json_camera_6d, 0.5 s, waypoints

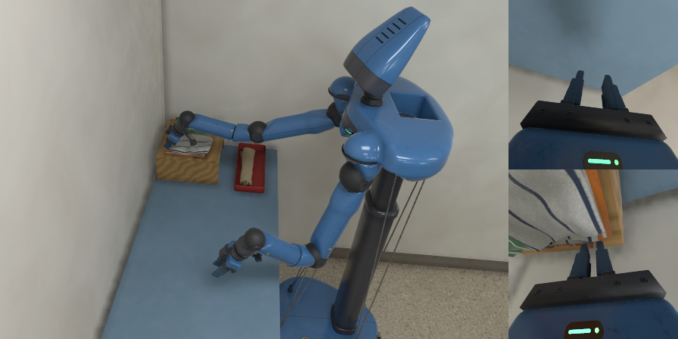R -412 -119 2179, -52 46 72, -27 70 -65, 16. L -133 356 1635, -60 56 57, -4 69 -72, 35. Base. Camera 2245, 9 -80 -59
{"right": {"position": [-0.412, -0.119, 2.179], "rotation": [0.809, 0.537, 0.239, -0.274, 0.704, -0.655], "gripper": 0.016}, "left": {"position": [-0.133, 0.356, 1.635], "rotation": [0.800, 0.456, 0.390, -0.043, 0.692, -0.720], "gripper": 0.035}, "base": [0.000, 0.000, 0.000]}

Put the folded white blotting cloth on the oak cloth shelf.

{"right": {"position": [-0.403, -0.151, 2.158], "rotation": [0.781, 0.576, 0.240, -0.292, 0.677, -0.676], "gripper": 0.039}, "left": {"position": [-0.133, 0.356, 1.635], "rotation": [0.800, 0.456, 0.391, -0.043, 0.693, -0.720], "gripper": 0.035}, "base": [0.000, 0.000, 0.000]}
